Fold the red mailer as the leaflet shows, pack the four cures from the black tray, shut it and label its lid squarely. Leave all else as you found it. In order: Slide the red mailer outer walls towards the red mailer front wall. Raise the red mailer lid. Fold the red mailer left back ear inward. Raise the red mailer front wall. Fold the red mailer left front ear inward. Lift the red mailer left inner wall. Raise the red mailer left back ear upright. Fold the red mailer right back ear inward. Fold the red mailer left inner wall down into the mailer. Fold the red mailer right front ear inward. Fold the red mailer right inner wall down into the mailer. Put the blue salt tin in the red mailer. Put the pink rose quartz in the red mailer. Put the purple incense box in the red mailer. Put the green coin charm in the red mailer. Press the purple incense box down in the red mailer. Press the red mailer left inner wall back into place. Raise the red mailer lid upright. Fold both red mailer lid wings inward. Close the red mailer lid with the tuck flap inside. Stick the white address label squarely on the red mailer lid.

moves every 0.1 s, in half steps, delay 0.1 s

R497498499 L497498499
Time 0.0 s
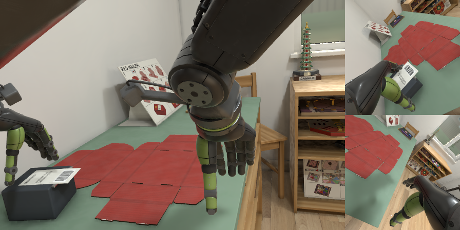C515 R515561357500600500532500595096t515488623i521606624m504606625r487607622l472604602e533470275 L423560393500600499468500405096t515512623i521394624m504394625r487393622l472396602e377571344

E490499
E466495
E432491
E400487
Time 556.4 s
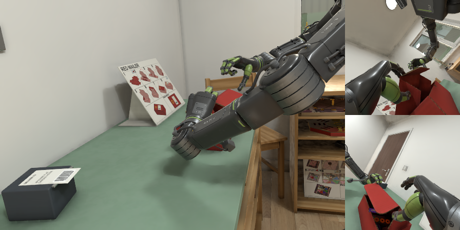C515 R554544519443565450434427480075t515502624i523591625m506591625r490540566l478539560e662514581 L525556474518527595469593480046t515484625i524423626m506423625r490460566l479461560e555529385

R494492483500522469500
R492492484500522469500 Li499506498
R492492484500522469500
R489492483500522469500 Lt500499500
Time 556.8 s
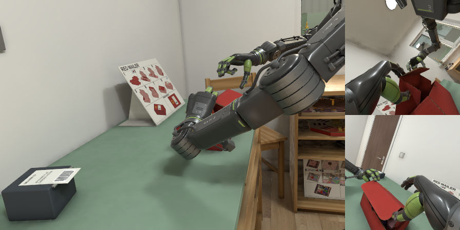C515 R552543516453577457417445493075t515502624i523591625m506591625r490540566l478539560e660520578 L525556474518527595469593480045t516483624i524423625m506423625r490460566l479461560e555529385

R489490483501522470500e457532482 Li499506499
R489490483501522470500
R487492484500522469500 Li499506500
R485490483500522469500
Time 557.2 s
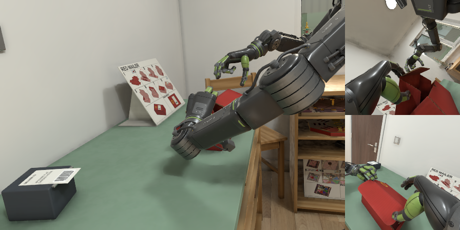C515 R550542513465586463406466508075t515502624i523591625m506591625r490540566l478539560e649526574 L525556474518527595469593480045t516483624i523423625m506423625r490460566l479461560e555529385

R485490483500522469500 Lt500499501
R485492483501522468500 Li499505500
R485494483501520468500
R484494481500520469500
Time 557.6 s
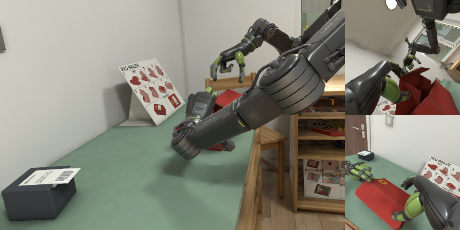C515 R547541509481592467403488523075t515502624i523591625m506591625r490540566l478539560e632528569 L525556474518527595469593480045t515483625i523423626m506423625r490460566l479461560e555529385

R485496483500522469500 Li500505499
R485498483500522469500 Lt500500499
R485498483501522470500 Lt499500499
R486500485501522470500
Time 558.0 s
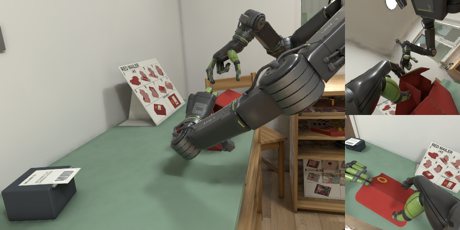C515 R544541505498595468408511538075t515502624i523591625m506591625r490540566l478539560e616526561 L525556474518527595469593480045t515483624i523423625m506423625r490460566l479461560e555529385

R488502486501522470500
R495500489501514479500 Li500504499
hold
R502498499
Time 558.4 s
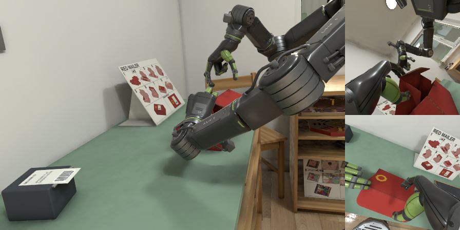C515 R542541503508594467415524548075t515502624i523591625m506591625r490540566l478539560e608524556 L525556474518527595469593480046t515484624i524423625m506423625r490460566l479461560e555529384

R503500501500500500500 Li500504500
hold
Lt500500501
hold
hold
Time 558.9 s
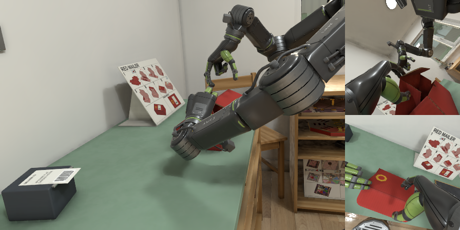C515 R542542503509594467415524548075t515502624i523591625m506591625r490540566l478539560e608524556 L525556473518527595469593480046t515484625i524423625m506423625r490460566l479461560e555529384

R502498504
Li499503500
hold
Lt500499499
hold
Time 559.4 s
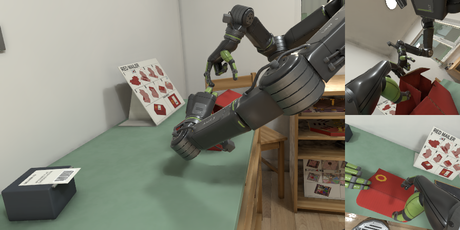C515 R542542503509594467415524548075t515502624i523591625m506591625r490540566l478539560e608524556 L525556473518527595469593480046t515484625i523423626m506423625r490460566l479461560e555529384

R506508499501500502500
R512532496505500509500 Li500503499
R517550494508502516500 Li500502499
R520546492511500521500
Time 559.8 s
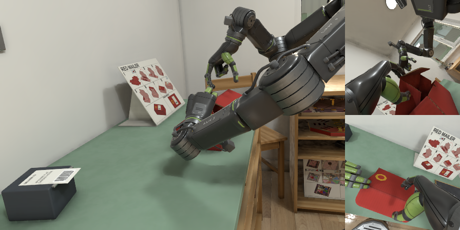C515 R544548503503596471415518549075t515502624i523591625m506591625r490540566l478539560e612528556 L525556474518527595469593480046t515484624i524423625m506423625r490460566l479461560e555529384

R519530493510500520500e528516510 L498488492
R511512495506500512500 L489468470
L471458456495498503500
L440470470482494509500i500499500
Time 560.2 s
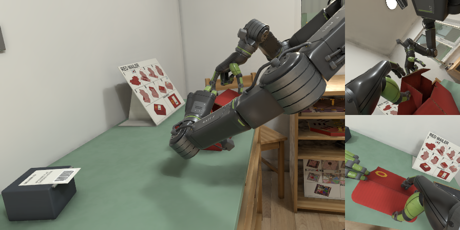C515 R545552502493597476413506550075t515502624i523591625m506592625r490540566l478539560e616530558 L522551468517529594468592478044t515483624i523425625m506423625r490460566l479461560e555525380

R503500501501500502500 L417486491471492513500i500498501
R504504500505500509500 L409492506465492516500
R506506499508500516500 L416496521465490516500
R508508498510500520500m500499501 L432498544465490516500t500501500
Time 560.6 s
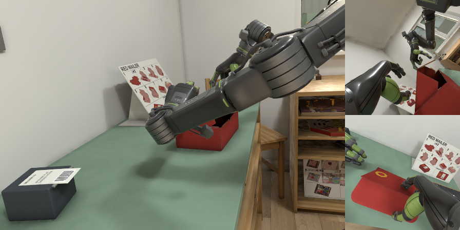C515 R545552502489597478413501550075t515502624i523591625m506592625r490540566l478539560e617531558 L505550467509548587462583459045t515483624i524423626m506423625r490460566l479461560e548517387

R508508498510500520500 L447502563464490516500
R506508499510500520500 L460506575464490516500
R504506500508500516500 L467508580465488516500
L470512583465488516500
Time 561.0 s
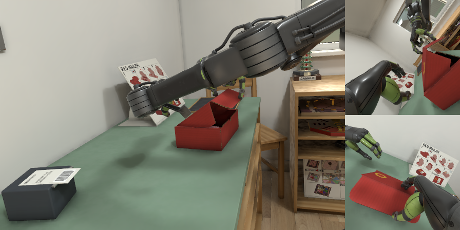C515 R546554502475596486414485549075t515502624i523591625m506591626r490540566l478539560e621533558 L493553480497569572458565436046t515484624i524423626m506423625r490460566l479461560e543510400

L479522578464490516500
L494540564465490516500e494476559
Rt500501500 L509558547466490517500
L519570533466490517500
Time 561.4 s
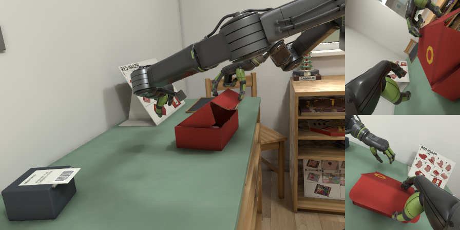C515 R546555502473595487415483549075t515502624i523591625m506591626r490540566l478539560e621534558 L489560495484584552458542419046t515484624i524423626m506423625r490460566l479461560e541505412

Rm500500499 L521562523472492515500
L514532511484494508500
hold
hold
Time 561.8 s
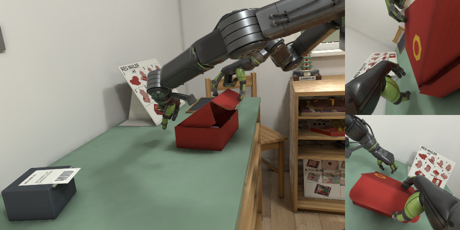C515 R546555502473595487415483549074t515502624i523591625m506591625r490540566l478539560e621534558 L491571499475590536460524412046t515484624i524423626m506423625r490460566l479461560e541504414

hold
Rt499500500
hold
L504498500
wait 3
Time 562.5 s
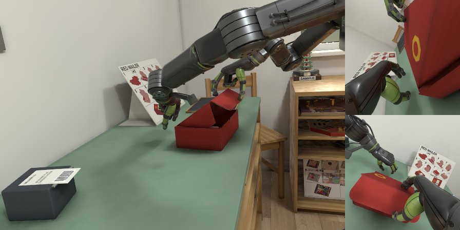C515 R546555502473595487415483549074t515502624i523591625m506591625r490540566l478539560e621534558 L492571499475590536460524412046t515484624i524423626m506423625r490460566l479461560e541504414

R500502500504500507500t500510500i500491500m500490500 L511514499
R497504499507500514500t500513500i500488500m500488500 L517528498
R497506499508500516500t500507500i500489500m500501500 L525530496
R497504499506502517500t500503500i500501500m500499500 L526520493
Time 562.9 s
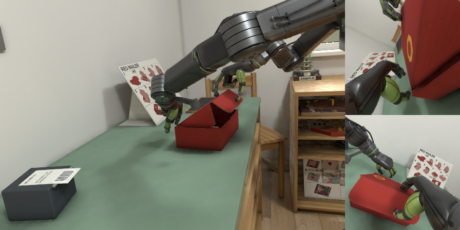C515 R544555502465593491417473548058t515511624i523579626m506586625r490540566l478539560e622535558 L495576499475590536460524412046t515484624i524423626m506423625r490460566l479461560e542507413

R496504500507502519500t500508500i500499500m500495500r500500498l501500498 L519512493
R496504500509502518500t501509500i500498500r500500497 L507502496
R496504500508502516500t501510499i500495499m500494499r500500497l501500497
R496504502508500516500t501506499m500495499l500501498
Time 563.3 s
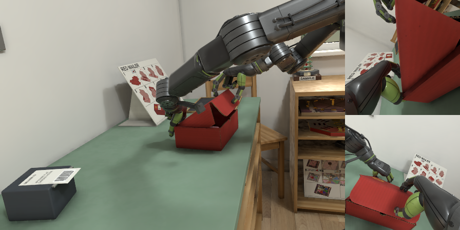C515 R543556503455589496421462548049t515516624i523578625m506581625r490540564l479539558e625537557 L496578498475590536460524411046t515484624i523423626m506423625r490460566l479461560e542508411

R496504502508500516500t500506500i500497500m500495500e506502504
R497504504508500516500t500505500i500497500m500495500
R499504503506500517500t500506499r500501499
R500506500506500517500t500507499i500497500m500496500
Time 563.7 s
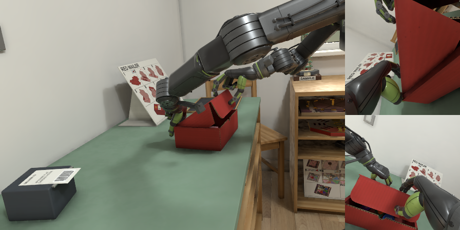C515 R542557503444583501426450545043t516518624i523575625m506577625r490541563l479540556e627538557 L496578498475590536460524412046t515484624i523423626m506423625r490460566l479461560e542508411

hold
Rm500496500r500500499l500500499
Ri500497500r499500498l500500498
Ri500498500r499500497 Li501499499
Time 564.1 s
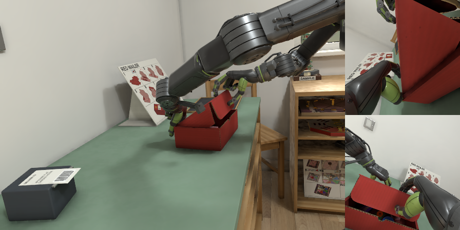C515 R542557503441580503428446544041t515519624i524573625m506576625r490541561l479540555e628539557 L496578498475590536460524412046t515484624i523423626m506423625r490460566l479461560e542508411

Rt499504500i500499500r500501498l500501498
Rt499503500m500498500
Rt499502500i500501500m500499500r500500501l501500501
Rt500502500r500499502 L501498497
Rt500501500r500499503l500499502
